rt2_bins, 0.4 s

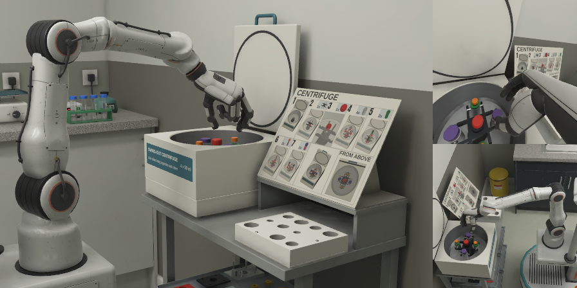R 671 119 257, 25 27 -93, 73 -68 0, 56, tips 21 28 177, 34 105 178, 9 105 178, -14 56 93, -31 56 84. Base. Camera -341 -1316 531, 55 81 -19, 83 -56 0

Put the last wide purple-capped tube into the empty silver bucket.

0 101 107 184 157 103 110 124 128 126 128 128 130 128 128 130 128 128 129 129 128 128 128 128 128 128
